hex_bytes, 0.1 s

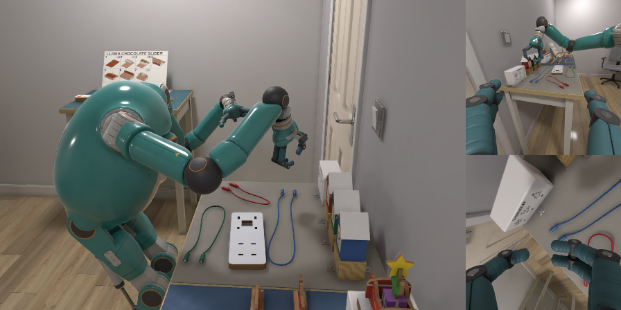R 177 491 1199, 28 90 33, -70 43 -58, 30, tips 0 -29 130, 12 18 131, -12 18 131. L 20 476 1570, 22 7 -97, -97 13 -21, 126, tips 0 75 145, 12 -74 147, -12 -74 147. Base. Camera 623, -1 37 93, 100 2 0

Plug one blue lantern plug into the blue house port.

8138198E66F78499E4D2780082D802800800800800800800800800800800800800000800800800800800800800800800800800800
